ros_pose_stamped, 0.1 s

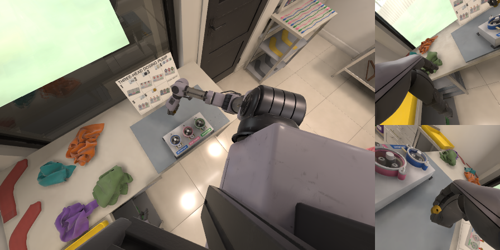R 391 -377 893, 1 -1 -100, 38 92 -1, 20, tips 15 30 124, 22 64 125, 5 65 125, -12 42 56, -28 40 51. L 250 240 1022, 0 0 -100, -94 34 0, 96, tips 15 12 123, 26 -105 124, 5 -106 125, -16 -106 122, -40 -102 103. Base. Camera 177 -49 1732, 10 -30 -95, -94 -33 0
right_pose: {position: {x: 0.3914, y: -0.3772, z: 0.8933}, orientation: {x: 0.195, y: 0.981, z: -0.004, w: 0.005}}
right_gripper: {position: 0.0195}
right_thumb: {thumb_x: 0.0147, thumb_y: 0.0298, thumb_z: 0.1242}
right_index: {index_x: 0.0219, index_y: 0.0636, index_z: 0.1254}
right_middle: {middle_x: 0.0050, middle_y: 0.0651, middle_z: 0.1253}
right_ring: {ring_x: -0.0117, ring_y: 0.0425, ring_z: 0.0559}
right_little: {little_x: -0.0277, little_y: 0.0398, little_z: 0.0514}
left_pose: {position: {x: 0.2498, y: 0.2399, z: 1.0223}, orientation: {x: 0.574, y: -0.819, z: -0.002, w: 0.001}}
left_gripper: {position: 0.0960}
left_thumb: {thumb_x: 0.0150, thumb_y: 0.0120, thumb_z: 0.1231}
left_index: {index_x: 0.0259, index_y: -0.1054, index_z: 0.1244}
left_middle: {middle_x: 0.0050, middle_y: -0.1062, middle_z: 0.1253}
left_ring: {ring_x: -0.0161, ring_y: -0.1063, ring_z: 0.1217}
left_little: {little_x: -0.0397, little_y: -0.1020, little_z: 0.1032}
base: {forward: 0.0000, left: 0.0000, turn_left: 0.000}

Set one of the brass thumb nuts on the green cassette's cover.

right_pose: {position: {x: 0.3366, y: -0.3778, z: 0.9112}, orientation: {x: 0.026, y: 1.000, z: -0.001, w: 0.000}}
right_gripper: {position: 0.0049}
right_thumb: {thumb_x: 0.0171, thumb_y: 0.0474, thumb_z: 0.1186}
right_index: {index_x: 0.0210, index_y: 0.0540, index_z: 0.1226}
right_middle: {middle_x: 0.0050, middle_y: 0.0571, middle_z: 0.1224}
right_ring: {ring_x: -0.0116, ring_y: 0.0421, ring_z: 0.0562}
right_little: {little_x: -0.0275, little_y: 0.0399, little_z: 0.0513}
left_pose: {position: {x: 0.2497, y: 0.2400, z: 1.0223}, orientation: {x: 0.574, y: -0.819, z: -0.002, w: 0.000}}
base: {forward: 0.0000, left: -0.0001, turn_left: 0.000}
